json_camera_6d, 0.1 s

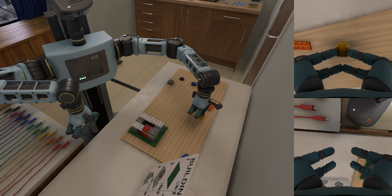R -259 137 693, 2 72 69, 46 -62 64, 32, tips 19 -24 109, 19 24 109, -19 24 109, -19 -24 109. L 253 81 809, 2 72 69, -70 50 -50, 20, tips 19 16 109, 19 -20 110, -19 -7 105, -19 5 104. Base. Camera 1451, -2 -72 -69
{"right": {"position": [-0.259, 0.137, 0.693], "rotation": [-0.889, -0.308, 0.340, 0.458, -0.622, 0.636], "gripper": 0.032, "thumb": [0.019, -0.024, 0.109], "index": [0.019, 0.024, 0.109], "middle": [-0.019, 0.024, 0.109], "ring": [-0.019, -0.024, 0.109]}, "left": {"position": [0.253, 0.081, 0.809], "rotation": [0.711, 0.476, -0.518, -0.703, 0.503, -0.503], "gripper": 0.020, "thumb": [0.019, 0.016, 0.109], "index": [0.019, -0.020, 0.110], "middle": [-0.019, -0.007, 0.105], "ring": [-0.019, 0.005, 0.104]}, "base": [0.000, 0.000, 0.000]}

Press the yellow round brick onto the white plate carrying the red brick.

{"right": {"position": [-0.259, 0.137, 0.693], "rotation": [-0.889, -0.308, 0.340, 0.458, -0.622, 0.636], "gripper": 0.032, "thumb": [0.019, -0.024, 0.109], "index": [0.019, 0.024, 0.109], "middle": [-0.019, 0.024, 0.109], "ring": [-0.019, -0.024, 0.109]}, "left": {"position": [0.177, 0.066, 0.782], "rotation": [0.741, 0.454, -0.494, -0.671, 0.523, -0.526], "gripper": 0.005, "thumb": [0.019, 0.009, 0.105], "index": [0.019, -0.007, 0.103], "middle": [-0.019, -0.004, 0.103], "ring": [-0.019, 0.003, 0.103]}, "base": [0.000, 0.000, 0.000]}
